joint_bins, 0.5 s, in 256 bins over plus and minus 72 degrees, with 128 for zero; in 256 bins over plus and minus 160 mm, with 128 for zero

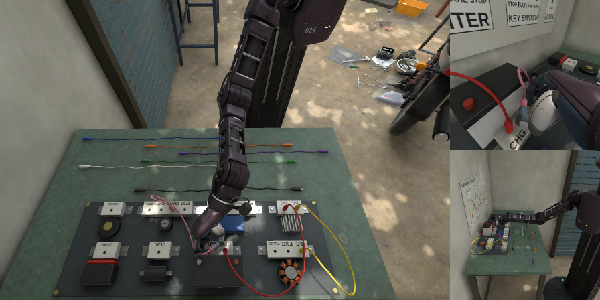R joints 33 31 3 59 -7 -53 92, 604 -511 49, 61 0 -79, 3 -100 2, 1, tips 14 29 91, 17 48 93, 5 38 53, -9 37 46, -19 35 42. Torso joints 695. Base. Camera 704 -507 636, -54 17 -83, 31 95 0

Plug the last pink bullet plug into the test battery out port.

128 127 128 124 127 132 129 0 128 130 127 128 127 127 128 128 128 128 128 128 128 128 129 128 128 128 128
